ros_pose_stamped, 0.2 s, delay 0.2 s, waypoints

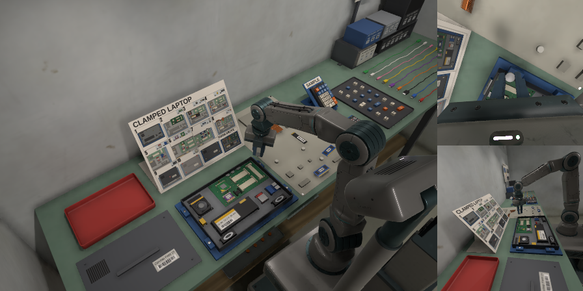R 465 28 74, 1 0 -100, -80 -60 0, 18. Base. Camera -131 597 986, 58 -37 -73, -56 -83 -2
pose: {position: {x: 0.4650, y: 0.0279, z: 0.0736}, orientation: {x: -0.895, y: 0.446, z: -0.004, w: 0.001}}
gripper: {position: 0.0178}
base: {forward: 0.0000, left: 0.0000, turn_left: 0.000}

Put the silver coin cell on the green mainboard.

pose: {position: {x: 0.4176, y: 0.1212, z: 0.0734}, orientation: {x: -0.877, y: 0.481, z: 0.000, w: -0.001}}
gripper: {position: 0.0002}
